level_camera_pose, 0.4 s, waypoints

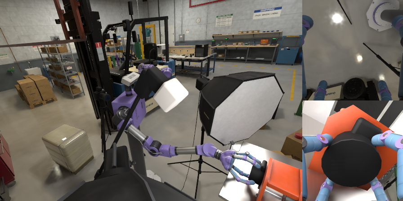R 521 753 556, 74 0 -68, -65 27 -71, 111, tips 0 -67 178, 64 0 179, -2 64 178, -67 0 178. L 144 658 1516, 0 100 0, -28 0 -96, 195, tips 0 110 179, 110 0 179, 0 -110 179, -110 0 179. Camera 1924, -4 42 90, 100 9 0
R630688389574500432435527429111t500500500i500500500m500500500r500500500 L536665629500600500472500404195t500500500i500500500m500500500r500500500

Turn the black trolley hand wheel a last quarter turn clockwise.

R630688389573500432434525429128t500493500i508500500m502510500r494500500
